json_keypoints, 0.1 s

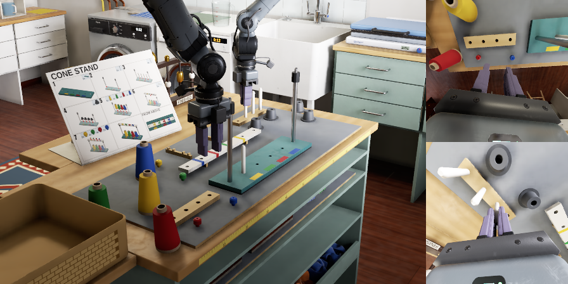R 482 -309 80, 0 0 -100, -86 50 0, 11. L 181 319 185, 0 0 -100, -25 -97 0, 33. Base. Camera -615 1397 742, 55 -75 -37, -81 -59 -1
{"right": {"points": [481.4, -309.2, 200.2, 495.1, -316.7, 80.2, 468.5, -301.2, 80.1]}, "left": {"points": [181.1, 319.1, 305.5, 174.6, 292.9, 185.6, 187.9, 344.4, 185.4]}, "base": [0.0, 0.0, 0.000]}

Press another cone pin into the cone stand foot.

{"right": {"points": [479.0, -305.9, 228.2, 488.1, -310.8, 108.2, 470.8, -300.7, 108.1]}, "base": [-0.1, -0.2, 0.000]}
